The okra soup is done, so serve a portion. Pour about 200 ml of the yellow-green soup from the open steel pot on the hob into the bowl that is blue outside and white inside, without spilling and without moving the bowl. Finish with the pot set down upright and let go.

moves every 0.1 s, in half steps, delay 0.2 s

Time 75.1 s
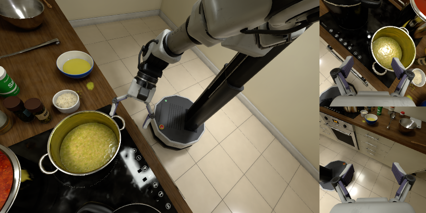C556 R521584525457557430411488545096e607503565 L506608298475574437404488524096e550502302

hold
hold
hold
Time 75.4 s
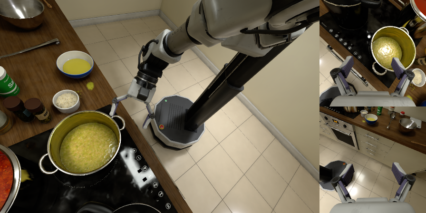C556 R521584525457557430411488545096e607503565 L506608298475574437404488524096e550502302

done
